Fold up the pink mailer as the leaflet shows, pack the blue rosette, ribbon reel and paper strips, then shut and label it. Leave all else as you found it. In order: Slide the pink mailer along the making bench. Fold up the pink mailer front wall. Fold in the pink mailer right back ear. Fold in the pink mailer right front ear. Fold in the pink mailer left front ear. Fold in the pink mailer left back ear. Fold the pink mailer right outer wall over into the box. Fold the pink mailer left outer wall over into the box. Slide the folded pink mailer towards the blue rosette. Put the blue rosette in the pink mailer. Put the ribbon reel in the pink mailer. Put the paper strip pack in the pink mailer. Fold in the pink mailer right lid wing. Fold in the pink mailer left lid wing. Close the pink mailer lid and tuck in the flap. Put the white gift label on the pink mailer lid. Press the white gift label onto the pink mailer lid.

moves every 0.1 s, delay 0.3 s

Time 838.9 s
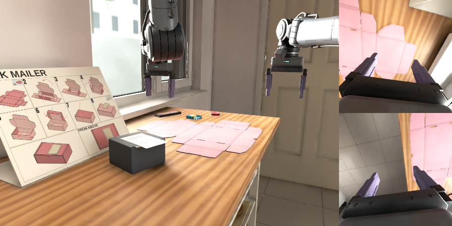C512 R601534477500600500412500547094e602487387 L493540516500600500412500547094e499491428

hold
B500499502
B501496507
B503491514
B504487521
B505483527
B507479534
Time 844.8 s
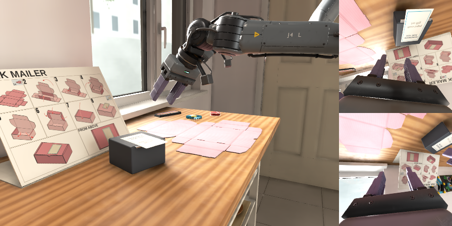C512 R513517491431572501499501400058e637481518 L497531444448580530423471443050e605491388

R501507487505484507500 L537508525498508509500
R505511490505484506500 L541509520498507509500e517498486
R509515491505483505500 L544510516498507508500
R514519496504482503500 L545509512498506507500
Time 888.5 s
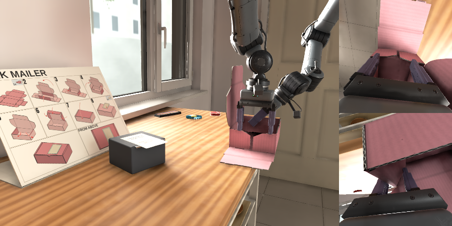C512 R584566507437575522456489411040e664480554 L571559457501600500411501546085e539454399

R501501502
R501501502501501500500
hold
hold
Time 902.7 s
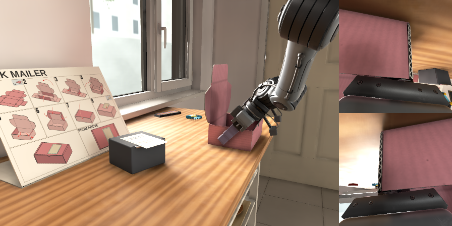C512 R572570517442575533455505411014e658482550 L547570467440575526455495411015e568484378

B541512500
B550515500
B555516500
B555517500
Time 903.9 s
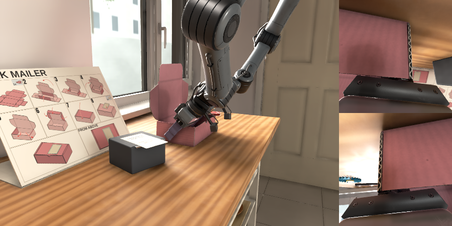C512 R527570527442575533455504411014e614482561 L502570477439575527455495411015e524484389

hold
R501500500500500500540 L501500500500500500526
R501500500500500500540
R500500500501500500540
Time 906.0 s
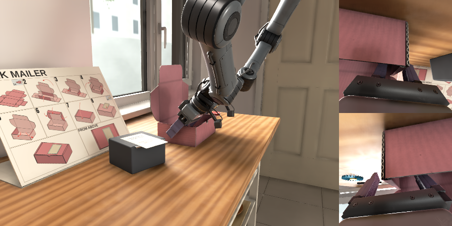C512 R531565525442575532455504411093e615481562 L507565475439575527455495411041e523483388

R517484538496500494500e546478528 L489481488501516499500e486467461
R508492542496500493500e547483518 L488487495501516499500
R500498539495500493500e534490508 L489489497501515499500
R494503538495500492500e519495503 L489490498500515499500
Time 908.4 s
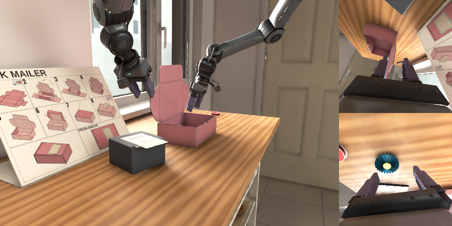C512 R532563574472595514456500410093e623470576 L483531464529574560407507537041e498437367

hold
hold
hold
R502512513500502500500
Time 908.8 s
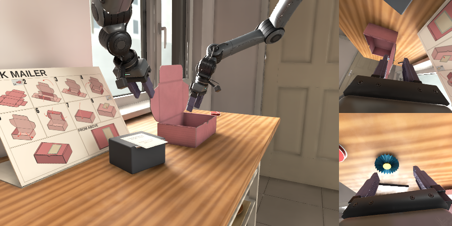C512 R532563574472595514456500410093e622470576 L483531464530575560408507538041e497437369

R503524523500503500500
R503526518500502500500
R501522507500501500500
R500513500
R500504500
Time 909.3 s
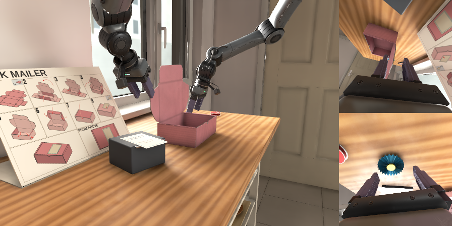C512 R533568579472595514454500411093e622470575 L483531464530575560408507538041e497437369

hold
hold
R500500499500500500482
hold
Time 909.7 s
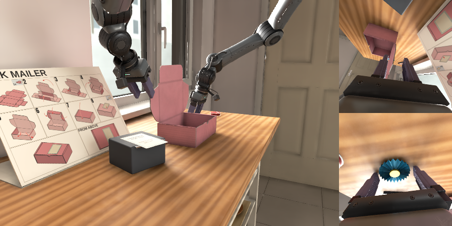C512 R533574581473595514453500412093e620472573 L483531464530575559408507538041e497437369

R500500500
hold
hold
hold
hold
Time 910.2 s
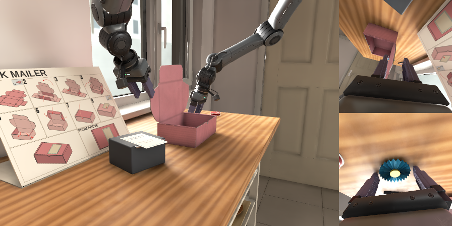C512 R533574581473595514453500412088e620472573 L483531464530575560408507538041e497437369

hold
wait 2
R502478495e508492510
R505459488e515487515
R512463476e519491511
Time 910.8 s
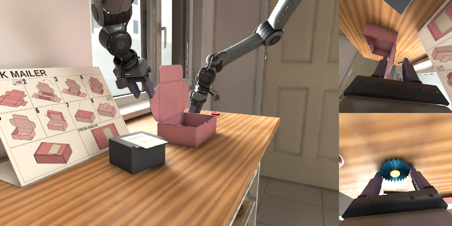C512 R533574581473595514453500412076e620472573 L483531464530575560408507538041e497437369

R518477460
R521484451
R520485452
R516486451
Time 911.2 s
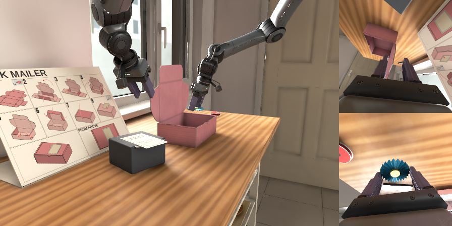C512 R535562575472595515453500412076e625469577 L483531465530574560408507538041e497437369

R512488449
R506490447e491514486
R500492448
R490494449
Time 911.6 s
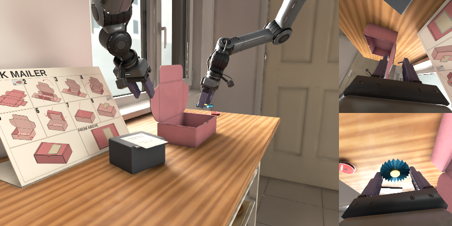C512 R544555554472595515453500412076e631471576 L483531464530575560408507538041e497437369

R483498450
R477500451
R475500452e466518462
R475500452e466513462
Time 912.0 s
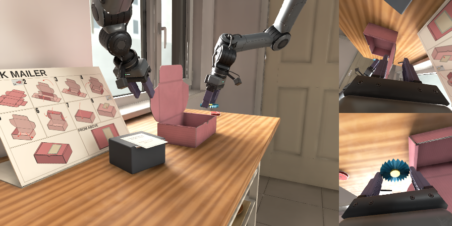C512 R544551531472595514453500412076e625479567 L483531464530575560408507538041e497437369

R474500453e467510462
R475500453e468506463
R475503455e468500468
R474515466e466491483
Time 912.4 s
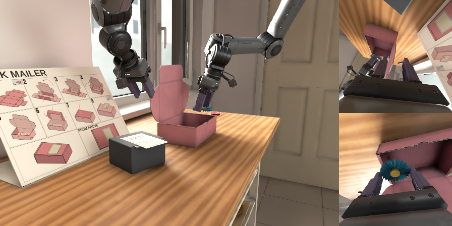C512 R533551509473595514453500412076e611487551 L483531464530575560408507538041e497437369

R474529481e466485494
R477537497e472485499
R483538505e480488499
R490533506
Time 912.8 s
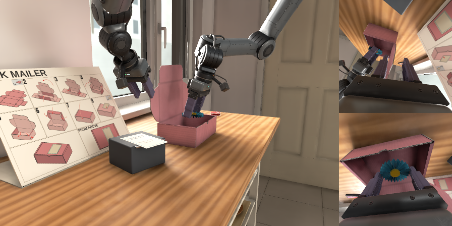C512 R522554490473595515453500412076e596487537 L483531464530575559408507538041e497437369

R496526505
R499514502 L500500500
R500504501
hold
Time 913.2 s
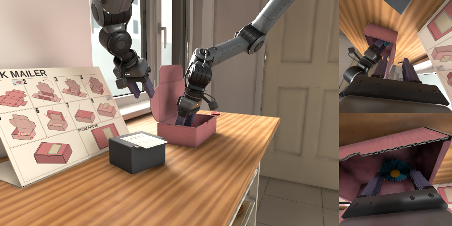C512 R514570490473595515453501412076e586482536 L483531464530575560408507538041e497437369

hold
hold
hold
R500500500500500500512
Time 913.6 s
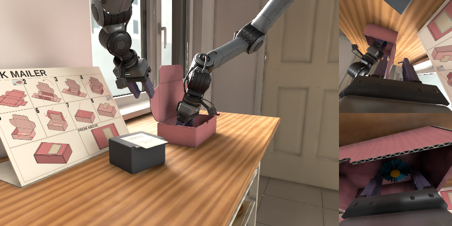C512 R513573490473595514453500412076e586482535 L483531464530575560408507538041e497437369

hold
hold
hold
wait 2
R504489497
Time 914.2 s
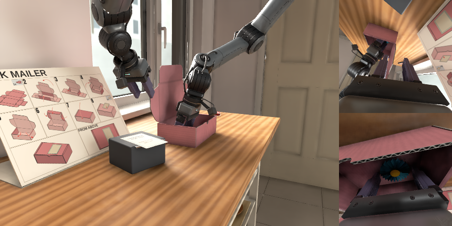C512 R513573491473595514453500412088e586482535 L483531464530575560408507538041e497437369

R512468493
R519456496e520510508
R523455504e526513505
R524465519e531514506
R525481535e534509517
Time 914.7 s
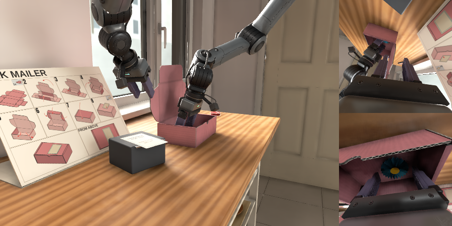C512 R516567489473595514453500412088e589483537 L483531464530575560408507538041e497437369

R526493546e534502528
R526498549e532495534
R526500549e531490537 L500500500
R526500548e532486538
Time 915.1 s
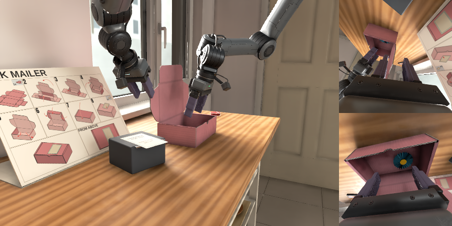C512 R526552496472595514453499412088e602488542 L483531464530575559408507538041e497437369

R525499548e532482537
R525499548e533478536
R523501549e533476534
R521503549e532474530
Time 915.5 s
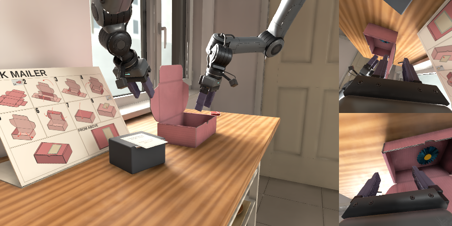C512 R538551518472595514453500412088e616484558 L483531464530575560408507538041e497437369

R518504550e529474526
R515506551e526475522
R514508552e523477518
R513508552e520478514
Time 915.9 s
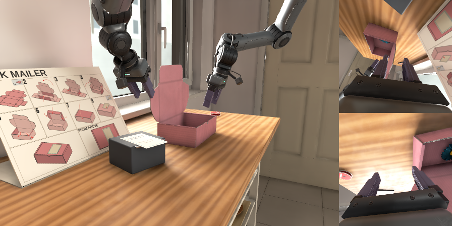C512 R547551537473595514453500412088e631474573 L483531464530575560408507538041e497437369

R513508552
R513508551
R513508551
R513507552
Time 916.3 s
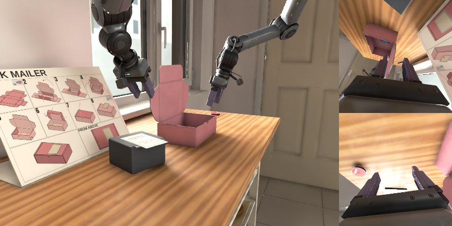C512 R554554562473595514453500412088e641463581 L483531464530575560408507538041e497437369

R512510550
R511516546
R508515533
R504507514
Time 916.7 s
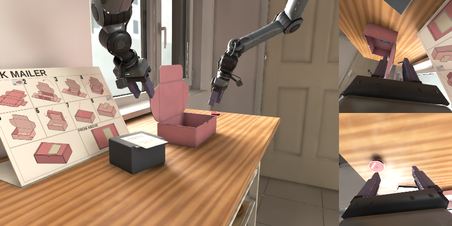C512 R560558585473595514453500412088e647457584 L483531464530575560408507538041e497437369

hold
hold
hold
hold
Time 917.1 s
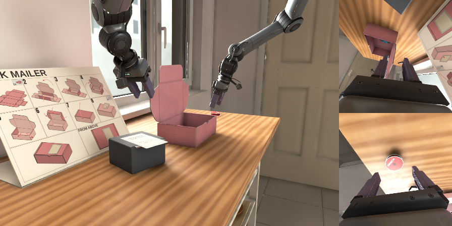C512 R564563599473595514453500412088e647456585 L483531464530575560408507538041e497437369

hold
R500500500
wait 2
R501513500500500500481
R503526499
R503527497e492511495
R501520499
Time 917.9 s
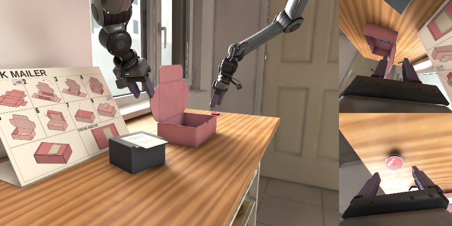C512 R564563599473595514453500412088e647456585 L483531464530575560408507538041e497437369

R500510501
hold
hold
hold
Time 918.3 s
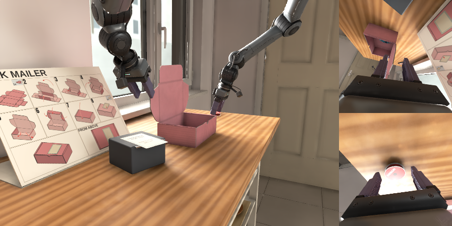C512 R564573599473595514453500412075e644461582 L483531464530575559408507538041e497437369

hold
hold
R500500500500500500497
R500500500500500500496
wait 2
R500500500500500500497
hold
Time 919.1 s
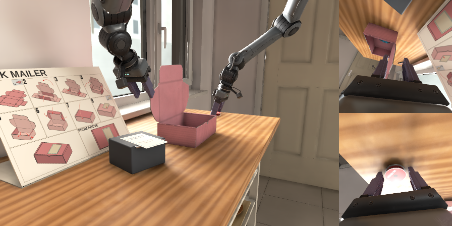C512 R565574599473595514453500412069e644461582 L483531464530575560408507538041e497437369

R500500500500500500497
hold
R500500500500500500497
hold
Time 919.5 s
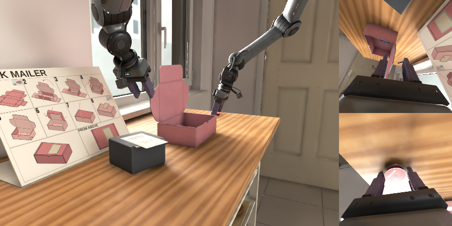C512 R565574599473595514453500412062e644461582 L483531464530575560408507538041e497437369

R500500500500500500497
hold
R499489498
R497469493
R494463482
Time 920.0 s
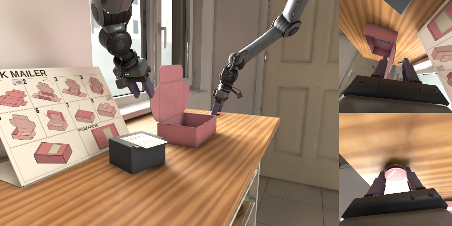C512 R565574599473595514453500412055e644461582 L483531464530575560408507538041e497437369

R490475465
R487487452
R486491449
R486491451
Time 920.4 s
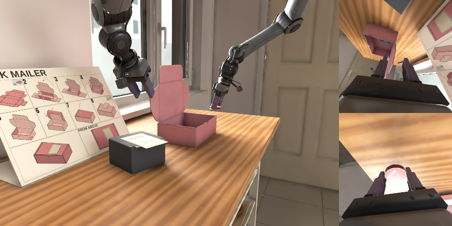C512 R563564595473595515453500412055e647457584 L483531464530574560408507538041e497437369

R485491451e486513494
R485491450
R485491450
R486492451
